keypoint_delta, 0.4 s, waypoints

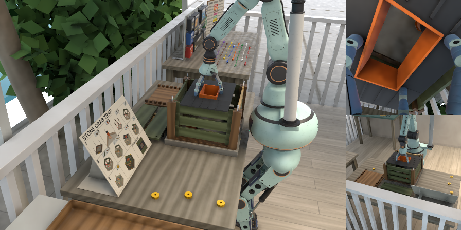R 194 691 1589, -2 100 -1, -96 -2 28, 142, tips 0 -79 147, 69 40 147, -69 40 146. Base. Camera 951, 1 47 88, 100 -3 0

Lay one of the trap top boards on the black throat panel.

R491464502497500494502500508t500497500i503501500m498502500
